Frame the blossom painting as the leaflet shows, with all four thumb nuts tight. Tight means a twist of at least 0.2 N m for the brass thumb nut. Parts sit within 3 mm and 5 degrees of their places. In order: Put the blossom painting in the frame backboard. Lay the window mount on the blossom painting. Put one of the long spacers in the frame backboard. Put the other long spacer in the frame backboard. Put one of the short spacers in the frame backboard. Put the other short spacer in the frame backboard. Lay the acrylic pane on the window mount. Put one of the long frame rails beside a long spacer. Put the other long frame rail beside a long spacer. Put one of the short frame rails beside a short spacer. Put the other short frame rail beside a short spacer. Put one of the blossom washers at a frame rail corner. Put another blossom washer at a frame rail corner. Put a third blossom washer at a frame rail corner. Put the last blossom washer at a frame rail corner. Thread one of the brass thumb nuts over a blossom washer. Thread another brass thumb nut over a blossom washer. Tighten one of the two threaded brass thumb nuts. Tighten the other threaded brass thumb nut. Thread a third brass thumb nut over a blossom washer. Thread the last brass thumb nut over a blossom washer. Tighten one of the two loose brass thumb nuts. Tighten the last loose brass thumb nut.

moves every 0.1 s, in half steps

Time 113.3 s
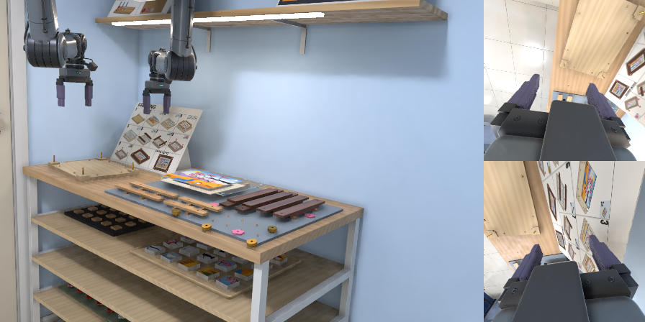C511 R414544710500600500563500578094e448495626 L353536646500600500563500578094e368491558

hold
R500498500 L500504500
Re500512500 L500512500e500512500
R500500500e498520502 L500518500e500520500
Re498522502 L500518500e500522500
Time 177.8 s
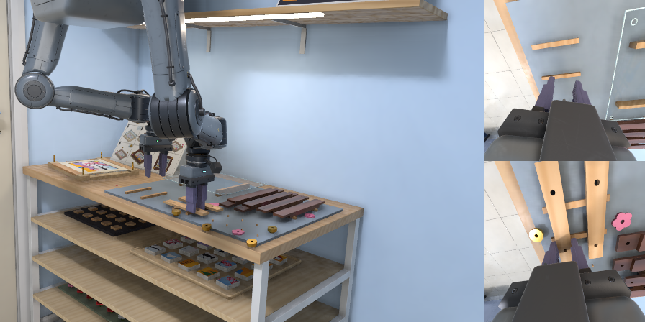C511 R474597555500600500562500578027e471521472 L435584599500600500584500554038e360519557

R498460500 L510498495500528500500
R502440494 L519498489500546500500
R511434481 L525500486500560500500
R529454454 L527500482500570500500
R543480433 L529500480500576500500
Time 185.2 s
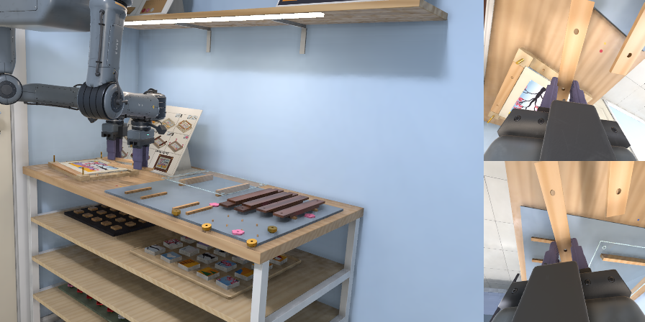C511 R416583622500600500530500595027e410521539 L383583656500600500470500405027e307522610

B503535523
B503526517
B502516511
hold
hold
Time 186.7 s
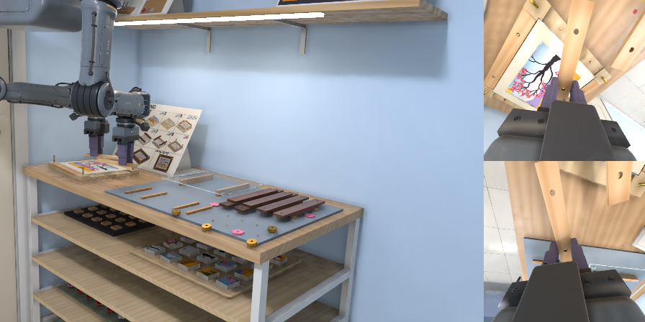C511 R402583633500600500536500593027e402521550 L364583667500600500480500402027e294522614

R475500514500550500500 L425500543500478500500
R471500516500556500500 L419500549500476500500
R469500520500558500500 L419500547500476500500
R471500520500560500500 L429500539500480502500
R471500520502560500500 L444500532502484502500
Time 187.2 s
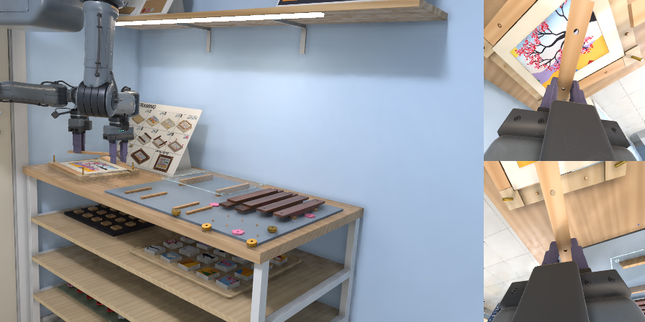C511 R395583638500600500576500565027e404522552 L345583678500600500499500400027e292522607

R471500518502560500500 L462500524502488500500
R471500518500560500500 L475500514500492500500
R471498520500560500500 L487500507
R471498520500560500500
R469500520500560502500
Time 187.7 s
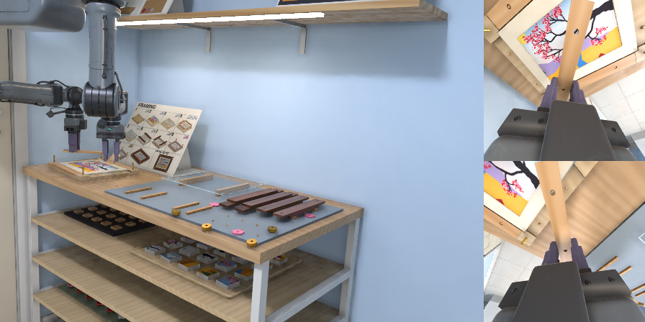C511 R386583643500600500600500506027e406522556 L339583681500600500506500400027e292521606

R469500520502560502500
R471500518502558500500
R473500518500558500500
R473500518500560500500
R473502518500560500500
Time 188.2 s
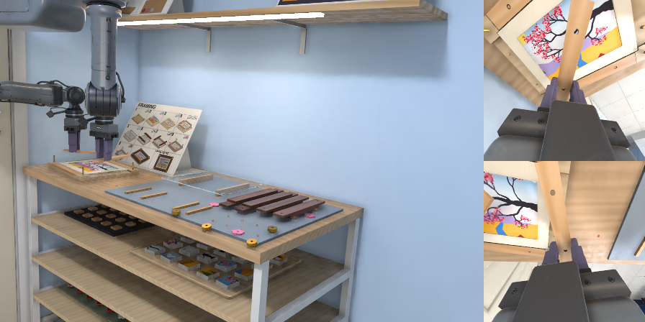C511 R378583649500600500587500451027e405522562 L339583681500600500506500400027e292521606

R477508514500554500500
R481516511500546500500
R485532509502526500500
R489544507502508500500
R494540504
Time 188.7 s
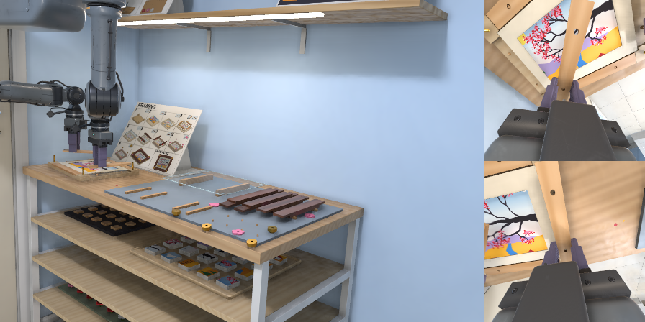C511 R373591651500600500570500429027e403522566 L339583681500600500506500400027e292521606

R498528502
R500514500
hold
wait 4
R502500500 L502498498
hold
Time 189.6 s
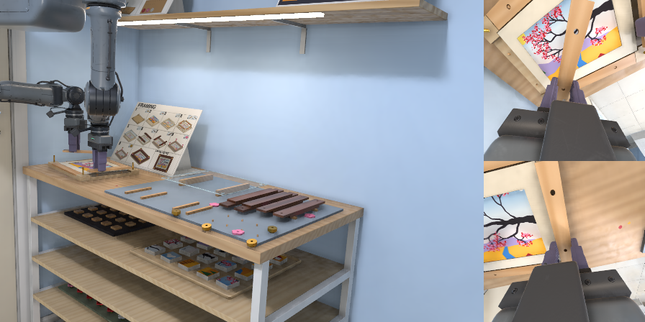C511 R373594651500600500571500429027e403522567 L339583681500600500506500400027e292521606

hold
hold
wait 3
R498502500498502500500
R498506500
R498508500
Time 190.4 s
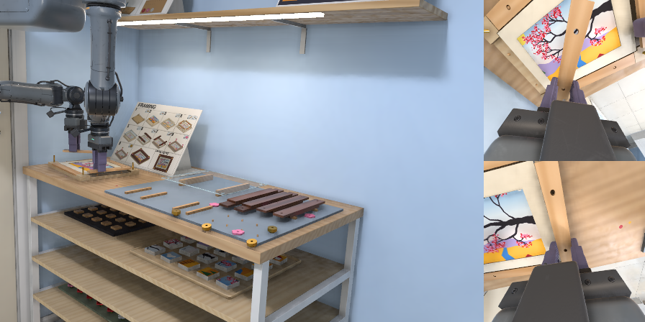C511 R373595651500600500570500429027e402522567 L339583681500600500506500400027e292521606

R500508500
R500510500
R500510502
R500506500
R500502500
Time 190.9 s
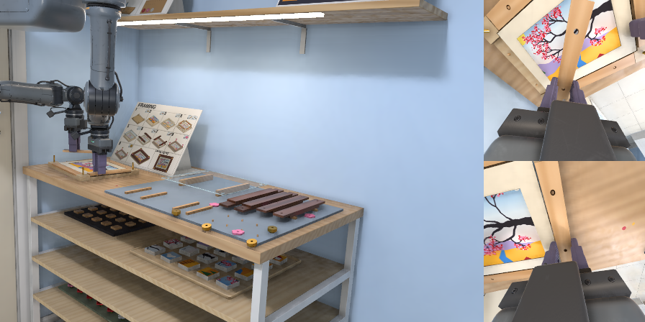C511 R373597651500600500570500429027e402522568 L339583681500600500506500400027e292521606

hold
hold
R500500500500500500511 L493500510500490500500
R500498500 L485500521500476500500
R500484500 L476500534500462500500
R500466500 L467500544500452500500
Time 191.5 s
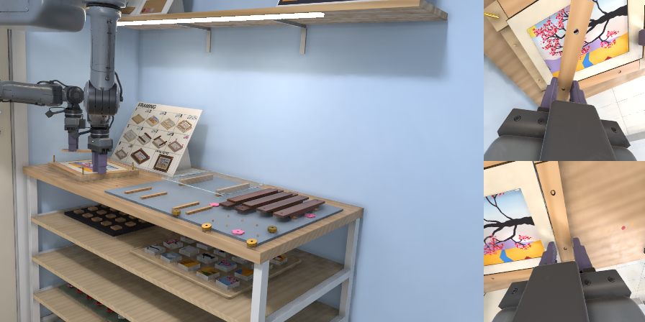C511 R373595651500600500570500429038e402522568 L336583685500600500523500403027e293522608

R500454500 L463500550500444500500
R500450500 L462502552500440500500
R500458500 L467508546500444500500
R500474500 L474516534502454502500
R500488500 L482532523502472502500
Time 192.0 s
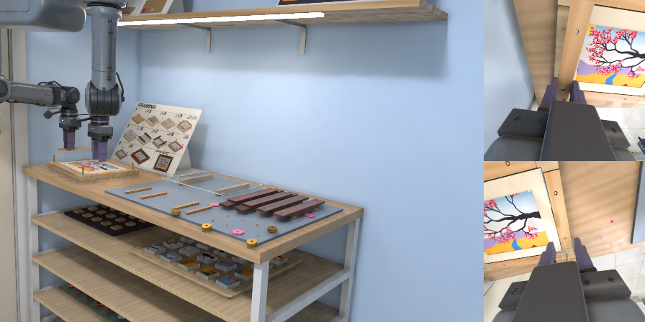C511 R373584651500600500570500429038e404522566 L327585698500600500568500426027e295522614

L489546513
L496542506
L500528502
hold
L500502500
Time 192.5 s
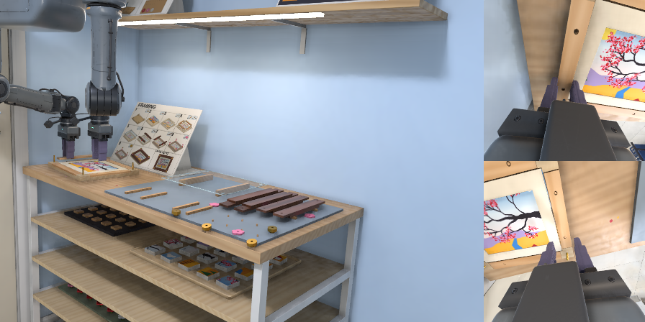C511 R373584651500600500570500429038e404522566 L325594700500600500571500429027e294522617

hold
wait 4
L502504500
L504508500500502500500
L504510500
L500508500
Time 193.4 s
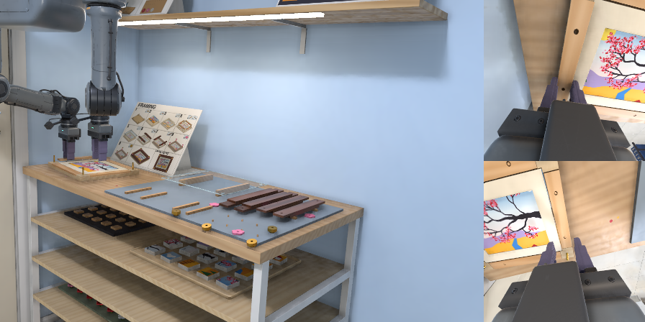C511 R373584651500600500570500429038e404522567 L326595700500600500570500429027e294522617

L500510500
L500510500
L500506500
hold
hold
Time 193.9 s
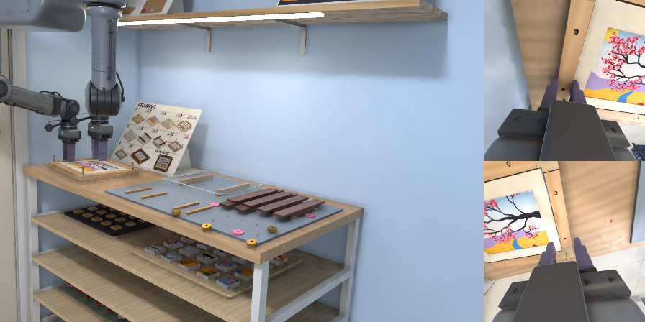C511 R373584651500600500570500429038e404522566 L326597700500600500570500429027e293522618

hold
L500500500498500500540
L500500500498500500540
L500500500500500498540
L500500500500500498540
L500500500500500500535
